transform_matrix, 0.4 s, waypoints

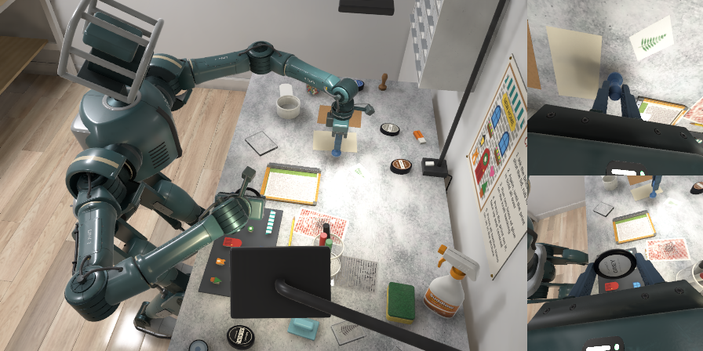R 396 -159 217, -2 77 -64, 100 2 -1, 69. L 605 242 72, 0 0 -100, 1 -100 0, 21. Base. Camera 590 -864 1086, -14 67 -73, 98 19 -2
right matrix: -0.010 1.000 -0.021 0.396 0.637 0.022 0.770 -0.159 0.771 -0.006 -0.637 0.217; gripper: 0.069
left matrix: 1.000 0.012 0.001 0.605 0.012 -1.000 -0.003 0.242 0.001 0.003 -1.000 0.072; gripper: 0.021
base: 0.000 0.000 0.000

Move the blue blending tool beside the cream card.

right matrix: -0.004 1.000 -0.012 0.396 0.706 0.011 0.708 -0.181 0.708 -0.006 -0.706 0.215; gripper: 0.062
left matrix: 1.000 0.021 0.011 0.616 0.021 -1.000 0.001 0.244 0.011 -0.001 -1.000 0.052; gripper: 0.017
